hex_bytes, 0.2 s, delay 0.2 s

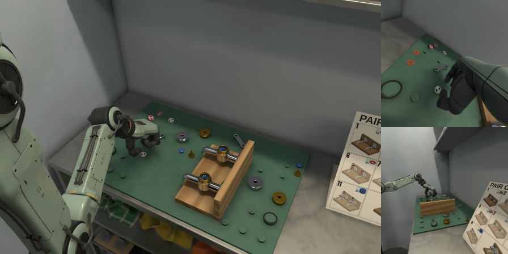R -187 799 787, -1 100 0, 63 1 78, 12, tips 22 34 129, 23 78 131, 8 53 89, -14 49 80. Base. Camera 841, -2 66 75, 100 3 0

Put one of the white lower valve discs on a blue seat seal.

8237FF8A6800800800E5F800800800800800800800800800800800800800800800
